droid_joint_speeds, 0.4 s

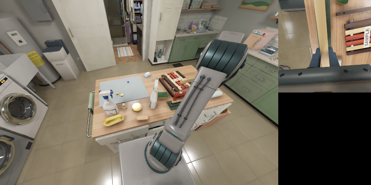R joints 50 28 -3 76 2 76 35, 405 -440 311, 1 0 -100, 100 3 1, 19. Torso joints 595. Base. Head -14 48. Camera -1 131 725, 65 -16 -74, -24 -97 0

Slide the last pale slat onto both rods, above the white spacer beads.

[0.01, -0.01, -0.01, 0.06, 0.01, -0.05, 0.01, 0.92, 0.000, 0.000, 0.000, 0.000, 0.00, 0.00]
